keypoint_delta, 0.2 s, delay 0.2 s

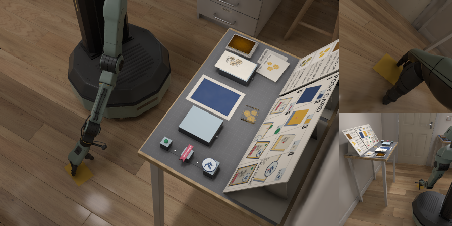R -451 2060 1009, -3 100 3, -70 0 -72, 77, tips 19 -11 148, 20 117 150, 8 52 89, -14 48 80. Base. Camera 2079, 0 84 55, 100 -1 0

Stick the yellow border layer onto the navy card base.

R500500500497500497504500503t500500500i500493502m500500500r500500500 B500500500
